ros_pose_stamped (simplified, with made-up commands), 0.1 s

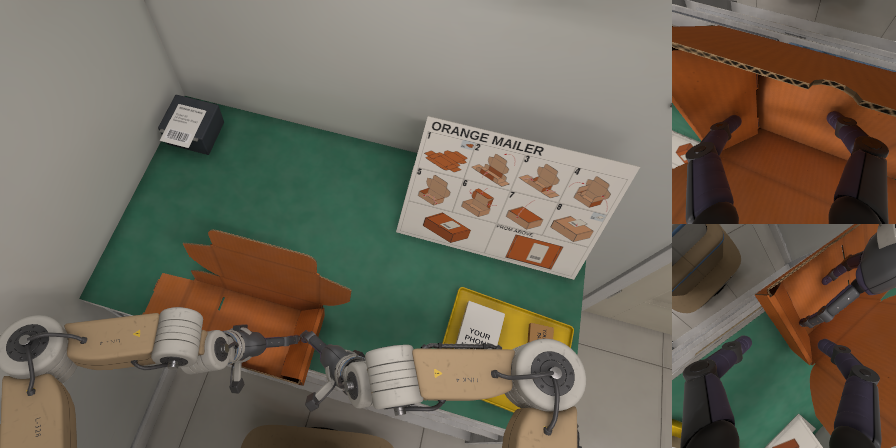R 356 -3 917, 25 38 -89, 63 63 45, 78, tips 0 -46 146, 0 49 146. L 400 114 838, 31 -31 -90, -1 95 -33, 102, tips 0 59 146, 0 -59 147. Base. Camera 205 -45 1896, 41 4 -91, 10 -100 0
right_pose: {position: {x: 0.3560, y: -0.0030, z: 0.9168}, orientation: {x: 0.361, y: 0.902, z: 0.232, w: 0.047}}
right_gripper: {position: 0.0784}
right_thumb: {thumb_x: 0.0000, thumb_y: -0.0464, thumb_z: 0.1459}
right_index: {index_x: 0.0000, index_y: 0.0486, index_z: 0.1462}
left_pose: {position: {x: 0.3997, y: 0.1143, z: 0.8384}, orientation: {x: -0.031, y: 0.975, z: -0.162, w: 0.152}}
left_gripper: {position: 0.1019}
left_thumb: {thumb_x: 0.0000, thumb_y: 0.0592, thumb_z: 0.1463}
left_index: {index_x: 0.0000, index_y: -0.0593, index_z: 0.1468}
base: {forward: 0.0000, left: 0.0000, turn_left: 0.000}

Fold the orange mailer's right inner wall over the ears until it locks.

right_pose: {position: {x: 0.3522, y: 0.0032, z: 0.9171}, orientation: {x: 0.257, y: 0.945, z: 0.176, w: 0.103}}
right_gripper: {position: 0.0619}
right_thumb: {thumb_x: 0.0000, thumb_y: -0.0408, thumb_z: 0.1459}
right_index: {index_x: 0.0000, index_y: 0.0356, index_z: 0.1463}
left_pose: {position: {x: 0.3961, y: 0.1151, z: 0.8285}, orientation: {x: -0.034, y: 0.973, z: -0.174, w: 0.145}}
left_gripper: {position: 0.1135}
left_thumb: {thumb_x: 0.0000, thumb_y: 0.0703, thumb_z: 0.1446}
left_index: {index_x: 0.0000, index_y: -0.0597, index_z: 0.1468}
base: {forward: 0.0001, left: 0.0000, turn_left: 0.000}
